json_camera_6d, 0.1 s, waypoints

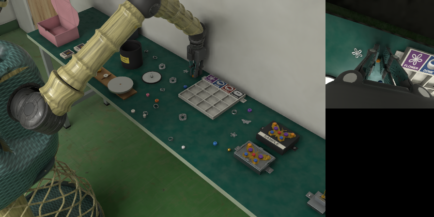R 166 -182 1851, 5 75 66, 66 47 -58, 13. Camera 1923, -5 -75 -66
{"arm": {"position": [0.166, -0.182, 1.851], "rotation": [0.748, -0.466, 0.472, 0.662, 0.474, -0.581], "gripper": 0.013}}

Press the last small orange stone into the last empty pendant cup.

{"arm": {"position": [0.166, -0.182, 1.851], "rotation": [0.746, -0.466, 0.476, 0.664, 0.473, -0.579], "gripper": 0.000}}
